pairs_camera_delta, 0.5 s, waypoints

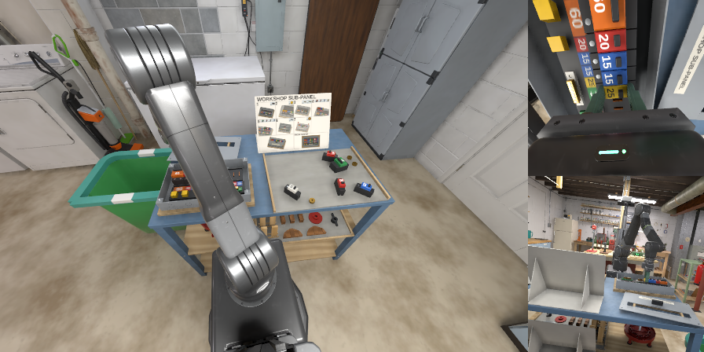R -276 -28 811, 0 67 74, -13 -73 67, 39. Camera 667, 0 -67 -74

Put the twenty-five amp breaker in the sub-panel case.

position x=+0 y=+1 z=+0 rotation rx=+0.0 ry=+0.4 rz=-0.4 grip=+12
